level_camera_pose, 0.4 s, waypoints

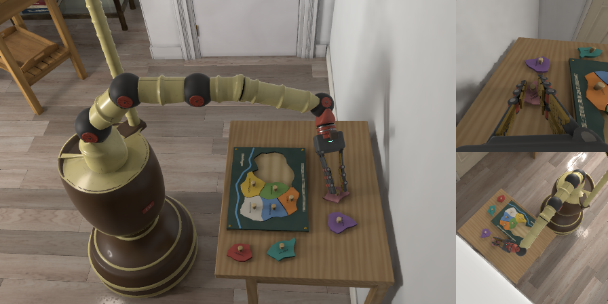R 267 1199 822, 13 57 -81, -99 -1 -16, 25. Camera 1239, -6 77 64, 100 8 0
R567800455513557419401499484025

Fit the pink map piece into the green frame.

R567800455513557419401499484000
